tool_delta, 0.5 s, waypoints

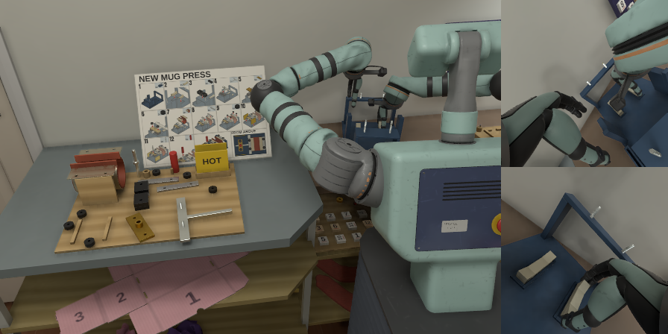R 447 652 1260, -2 100 0, 16 1 99, 54, tips 13 3 105, 18 70 105, 3 71 105. L 313 514 1182, 0 100 0, -16 0 -99, 68, tips 13 1 105, 18 -79 105, 4 -80 106. Base. Camera 688, -2 54 84, 100 3 0

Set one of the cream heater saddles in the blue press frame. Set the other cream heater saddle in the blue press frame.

R500500503500500500486t501514500i500491500m500496500 L500500500500500501501t500500500i500500500m500500500 B501499500
